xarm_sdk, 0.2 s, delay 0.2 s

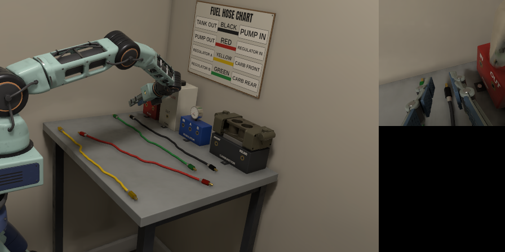R 672 391 86, -2 83 -55, 100 2 -1, 32. Base. Camera -186 -954 580, 62 71 -34, 77 -62 12
arm.set_servo_cartesian([671.6, 391.2, 86.4, -178.8, -56.5, 89.9])
arm.set_gripper_position(199)
base.move(0.0, 0.0, 0.0)

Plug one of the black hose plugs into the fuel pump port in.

arm.set_servo_cartesian([674.0, 390.1, 81.1, -179.5, -56.4, 90.6])
arm.set_gripper_position(203)
